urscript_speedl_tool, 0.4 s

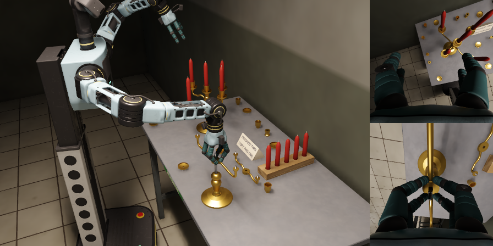R 61 869 1225, -1 100 -2, 87 2 49, 5, tips 19 -11 129, 19 10 129, -19 9 129, -19 -11 130. L -69 567 1919, 44 89 14, 8 11 -99, 112, tips 19 66 131, 19 -66 131, -19 -66 131, -19 66 131. Base. Camera 1828, -3 50 87, 100 7 0

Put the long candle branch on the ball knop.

speedl(in_tool([-0.001, 0.002, 0.091, 0.00, -0.01, -0.02]), a=5) # right
rq_move(255) # right
set_thumb([-0.003, -0.001, 0.000]) # right
set_index([0.000, 0.000, 0.000]) # right
set_middle([0.000, 0.000, 0.000]) # right
set_ring([0.000, 0.000, 0.000]) # right
speedl(in_tool([0.000, 0.000, 0.000, 0.00, 0.00, 0.00]), a=5) # left
rq_move(0) # left
set_thumb([0.000, 0.000, 0.000]) # left
set_index([0.000, 0.000, 0.000]) # left
set_middle([0.000, 0.000, 0.000]) # left
set_ring([0.000, 0.000, 0.000]) # left
set_base([0.000, 0.000, 0.000])
